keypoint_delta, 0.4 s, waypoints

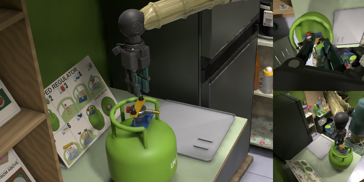R -51 789 1290, 1 100 0, 75 0 66, 27. Camera 1167, -4 53 85, 100 7 0

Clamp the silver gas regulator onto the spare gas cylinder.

R496499492522500487477500515
